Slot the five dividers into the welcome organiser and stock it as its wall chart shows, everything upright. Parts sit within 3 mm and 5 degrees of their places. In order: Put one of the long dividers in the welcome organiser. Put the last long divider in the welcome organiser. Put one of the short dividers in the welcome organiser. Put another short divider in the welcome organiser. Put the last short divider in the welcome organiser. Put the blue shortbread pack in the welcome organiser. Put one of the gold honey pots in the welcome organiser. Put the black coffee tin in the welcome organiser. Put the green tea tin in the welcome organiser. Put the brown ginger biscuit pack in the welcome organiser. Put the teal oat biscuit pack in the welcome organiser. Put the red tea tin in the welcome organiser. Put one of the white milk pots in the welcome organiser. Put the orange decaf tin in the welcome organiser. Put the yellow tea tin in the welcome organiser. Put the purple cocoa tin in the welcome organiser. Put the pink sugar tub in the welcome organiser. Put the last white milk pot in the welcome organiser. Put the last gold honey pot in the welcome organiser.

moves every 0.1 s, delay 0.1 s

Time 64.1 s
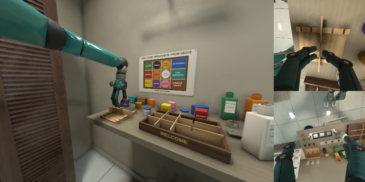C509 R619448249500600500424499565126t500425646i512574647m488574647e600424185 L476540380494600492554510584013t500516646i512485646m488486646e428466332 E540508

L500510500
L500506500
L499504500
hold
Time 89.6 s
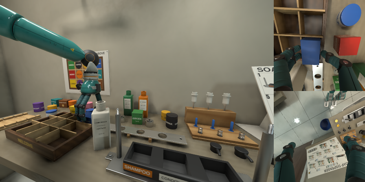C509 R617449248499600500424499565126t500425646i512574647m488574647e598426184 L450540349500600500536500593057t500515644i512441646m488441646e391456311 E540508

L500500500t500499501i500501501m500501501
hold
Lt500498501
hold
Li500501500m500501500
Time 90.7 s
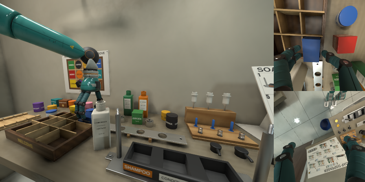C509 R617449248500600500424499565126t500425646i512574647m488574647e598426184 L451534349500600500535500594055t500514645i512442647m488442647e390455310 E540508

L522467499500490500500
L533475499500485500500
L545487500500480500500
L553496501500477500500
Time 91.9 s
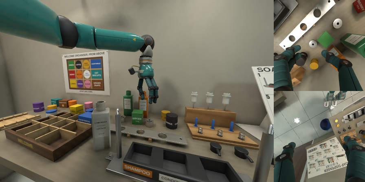C509 R617449248500600500424500565126t500425646i512574647m488574647e598426184 L516523356499600499442500582055t500514645i512442647m488442647e445465332 E540508

L555511518501478500500
L546519516501482500500
L532520512501487499500
L519516508501492499500
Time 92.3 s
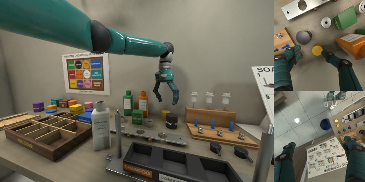C509 R617450248500600500424499565126t500425646i512574647m488574647e598426184 L535529363499600499422500563055t500514645i512442647m488442647e469470328 E540508

L507509505
hold
L500500501
hold
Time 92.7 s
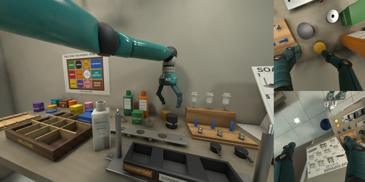C509 R617449248500600500424499565126t500425646i512574647m488574647e598426184 L537532364500600500420500561055t500514645i512442647m488442647e472472327 E540508

Lt500515501i500519500m500520500
Lt500525500
hold
hold
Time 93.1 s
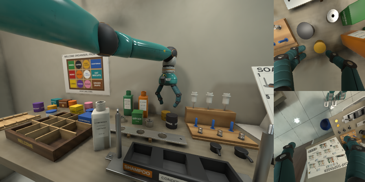C509 R617449248500600500424499565126t500425646i512574647m488574647e598426184 L538532364500600500421500561058t500534646i512459647m488460647e472472327 E540508

Li500503500m500502500
hold
L500502500
L501511502
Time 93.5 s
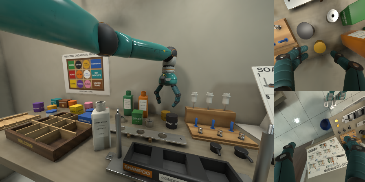C509 R617449248500600500424499565126t500425646i512574647m488574647e598426184 L538532364500600500421500561060t500539646i512462647m488462647e472472327 E540508

L502520504
L502523504
L501520502
L500514500501499500500
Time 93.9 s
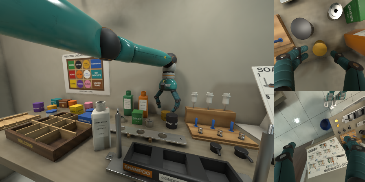C509 R617450248499600500424499565126t500425646i512574647m488574647e598426184 L538540365500600500421500561060t500539646i512462647m488462647e474476327 E540508

L499510500
L500506500
L500504500
hold
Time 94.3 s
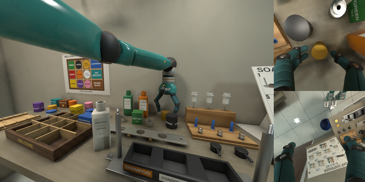C509 R617449248500600500424499565126t500425646i512574647m488574647e598426184 L538544365500600500420500560060t500539645i512462647m488462647e474478327 E540508

hold
hold
L500501499
hold
hold
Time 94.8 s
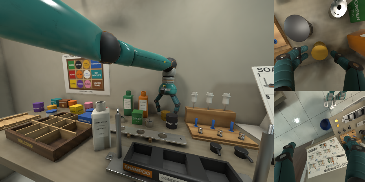C509 R617449248500600500424499565126t500425646i512574647m488574647e598426184 L538544365500600500420500560060t500539645i512462647m488462647e474478327 E540508

hold
Lt500496500i500504500m500504500
Lt500495500i500505500m500505500
Lt500495500i500505500m500505500
Lt500495500i500505500m500505500
Lt500495500i500506500m500505500
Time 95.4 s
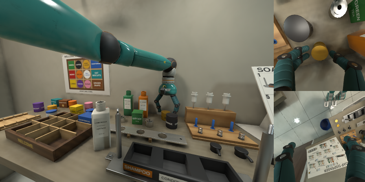C509 R617449248500600500424499565126t500425646i512574647m488574647e598426184 L538544365500600500420500560051t500535646i512466647m488466647e474478327 E540508

Lt500495500i500506500m500505500
Lt500495500i500506500m500506500
Lt500495500i500506500m500506500
Lt500499500i500502500m500506500
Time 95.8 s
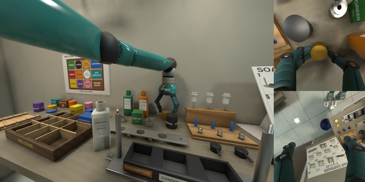C509 R617449248500600500424499565126t500425646i512574647m488574647e598426184 L538544365500600500420500560040t500529646i512473647m488472647e474478327 E540508

Lt500495499i500504499m500504499
Lt500487496i500509497m500508497
Lt500480493i500514495m500513495
Lt500479493i500515495m500515495
L500494500i500515496
L500486500m500515496
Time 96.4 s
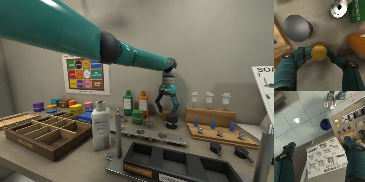C509 R617449248500600500424499565126t500425646i512574647m488574647e598426184 L538544365500600500420500560037t500528645i512474646m488473646e474478327 E540508

L499474499
L495464497
L485457493
L473456488500501500500
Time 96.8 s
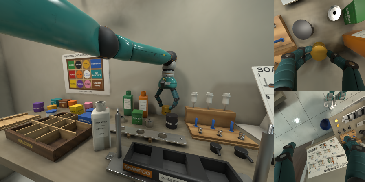C509 R617449248499600500424499565126t500425646i512574647m488574647e598426184 L537532364500600501420500560037t500527645i512474646m488473646e469470329 E540508

L458461482500502500500
L447468476499503500500e436476507
L440480474499504500500
L437491474499506501500
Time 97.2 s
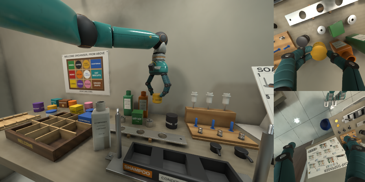C509 R617449248499600500424499565126t500425646i512574647m488574647e598426184 L518516356500600501422500563037t500527645i512474646m488473646e442460332 E540508

L437499477499509501500
L438500480499511501500
L439500484499513500500
L440500487498514500500
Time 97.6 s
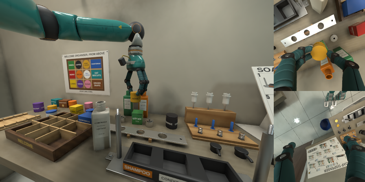C509 R617450248499600500424499565126t500425646i512574647m488574647e598426184 L495515347500600502430499571037t500527645i512474646m488473646e422458328 E540508

L442500492499516501500
L443500495499518501500
L445500499499520500500
L446500503499521500500
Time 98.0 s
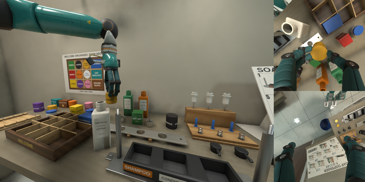C509 R617450248499600500424499565126t500425646i512574647m488574647e598426184 L466515343500600501451499587037t500527645i512474646m488473646e395453313 E540508

L447500507500523501500
L449502509500525501500
L453510510499525500500
L458519510499523500500
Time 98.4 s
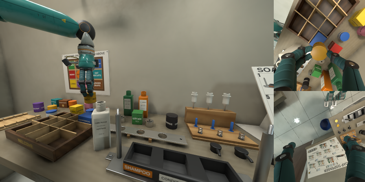C509 R617450248499600500424499565126t500425646i512574647m488574647e598426184 L444516347500600501484499599037t500527645i512474646m488473646e384449300 E540508

L468528508500519500500e491501489
L478533506501514500500
L489528503501507500500
L495519501500502501500
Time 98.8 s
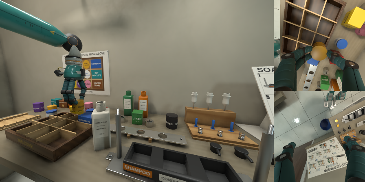C509 R617450248499600500424499565126t500425646i512574647m488574647e598426184 L432528350501600500509499600037t500527645i512474646m488473646e381450297 E540508

L500508500
hold
hold
hold
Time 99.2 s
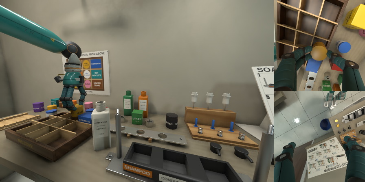C509 R617450248500600500424499565126t500425646i512574647m488574647e598426184 L431531350500600500509500600037t500527645i512474646m488473646e382450298 E540508

L499511500
L499520501
L499517501
L500509501
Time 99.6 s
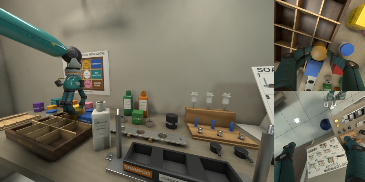C509 R617450248499600500424499565126t500425646i512574647m488574647e598426184 L431537350500600500509500600037t500527645i512474646m488473646e383451300 E540508

L500507500
L500509500
L500508500
L500506500
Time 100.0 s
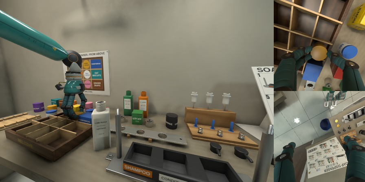C509 R617450248500600500424499565126t500425646i512574647m488574647e598426184 L431541350500600500509500600037t500527645i512474646m488473646e383451301 E540508

hold
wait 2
L500500500t500490497i500508498m500508498
Lt500501500i500501500m500501500
Lt500502500i500499500m500498500
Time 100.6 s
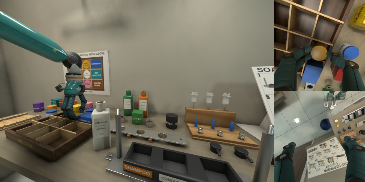C509 R617450248500600500424499565126t500425646i512574647m488574647e598426184 L431542350500600500509500600037t500528645i512474647m488473646e383451301 E540508

Lt500502500i500497500m500497500
Lt500502500i500495500m500496500
Lt500507500i500489500m500492500
Lt500511500i500484500m500489500
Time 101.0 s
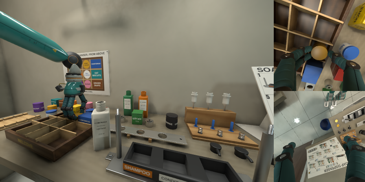C509 R617450248500600500424499565126t500425646i512574647m488574647e598426184 L431542350500600500509500600042t500531645i512473646m488471646e383451301 E540508

Lt500509500i500482500m500491500
Lt500505500m500492500
Li500498500m500494500
Li500503500
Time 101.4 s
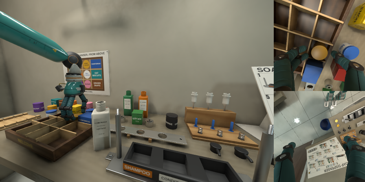C509 R617450248499600500424499565126t500425646i512574647m488574647e598426184 L431541350500600500509500600065t500541645i512455646m488461646e383451301 E540508

Lm500498500
Li500503500m500501500
hold
hold
L500494500
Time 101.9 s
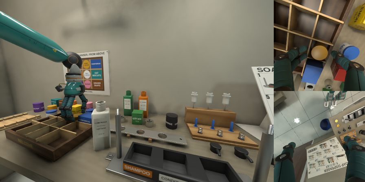C509 R617450248500600500424499565126t500425646i512574647m488574647e598426184 L431542350500600500509500600065t500541645i512459646m488459646e383451301 E540508

L501487500
L508478500
L516473499500499500500
L530477499500497500500
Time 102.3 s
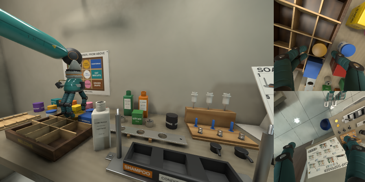C509 R617450248500600500424499565126t500425646i512574647m488574647e598426184 L432536350500600501509499600064t500541645i512459646m488460646e383451300 E540508

L542487499500496500500
L553495499500496500500
L560498499500495500500
L563500498500494500500
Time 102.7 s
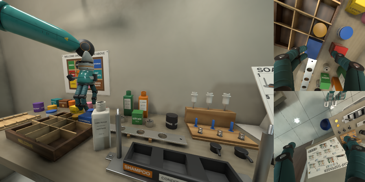C509 R617450248500600500424499565126t500425646i512574647m488574647e598426184 L452530349500600501503499600064t500541645i512460646m488460646e392455312 E540508

L563500498500495500500e543512534
L563500498500495500500
L563500499500495500500
L563501498500494500500
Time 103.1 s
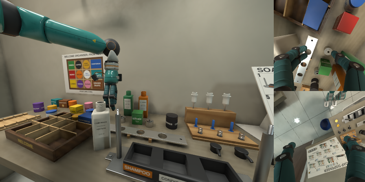C509 R617449248500600500424500565126t500425646i512574647m488574647e598426184 L476529349500600500496500600064t500541645i512460646m488460646e407459322 E540508

L563500498500494500500
L563499498500495499500
L563500498501495499500e559506510
L562500498501495500500e559504505
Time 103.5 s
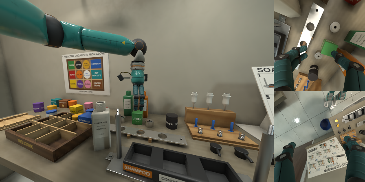C509 R617450248500600500424500565126t500425646i512574647m488574647e598426184 L503530348500600499488501599064t500541645i512460646m488460646e431464331 E540508

L561500497501495500500e559505500
L555499498500495499500e553505495
L546500499500496499500
L531501499
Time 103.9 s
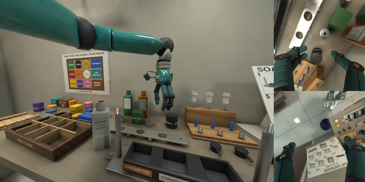C509 R617449248500600500424499565126t500425646i512574647m488574647e598425184 L531529346500600499480501598064t500541645i512460646m488460646e460466330 E540508

L519501499501499500500
L509499500501499499500
hold
hold
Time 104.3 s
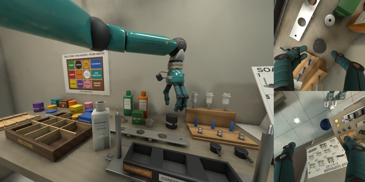C509 R617450248500600500424499565126t500425646i512574647m488574647e598426184 L539529346500600500478500598064t500541645i512460646m488460646e466467329 E540508

hold
L500510500
L500520500
L500524500
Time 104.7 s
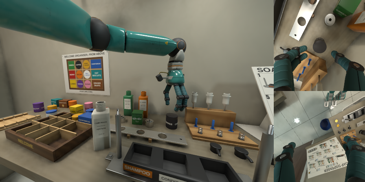C509 R617450248500600500424499565126t500425646i512574647m488574647e598426184 L539531346500600500478500597064t500541645i512460646m488460646e465468329 E540508

L500522500
L500517500
L500512500
L500507500
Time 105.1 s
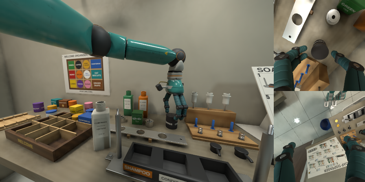C509 R617450248500600500424499565126t500425646i512574647m488574647e598426184 L539540346500600500478500597064t500541645i512460646m488460646e466473329 E540508

L500504500
hold
hold
hold
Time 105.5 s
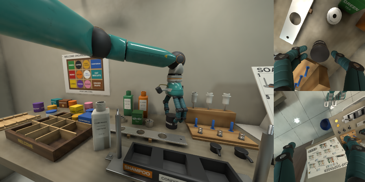C509 R617450248500600500424499565126t500425646i512574647m488574647e598426184 L539542346500600500478500597064t500541645i512460646m488460646e466473329 E540508

Lt500495500i500505500m500505500
hold
Lt500495500i500505500m500505500
Lt500495500i500505500m500505500
Lt500495500i500505500m500505500
Lt500495500i500505500m500505500
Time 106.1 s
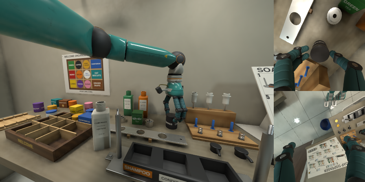C509 R617450248500600500424499565126t500425646i512574647m488574647e598426184 L539542346500600500478500597054t500536645i512465646m488465646e466473330 E540508

Lt500495500i500505500m500505500
Lt500495500i500505500m500505500
Lt500500499i500505500m500500501
Lt500493498i500505499m500505499
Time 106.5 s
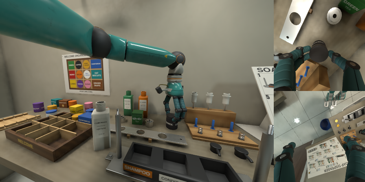C509 R617450248500600500424499565126t500425646i512574647m488574647e598426184 L539542346500600500478500597045t500531646i512470647m488469647e466473330 E540508

Lt500485496i500510498m500510498
Lt500479494i500514496m500515496
L500498500
L500494500t500480494i500516496m500516496
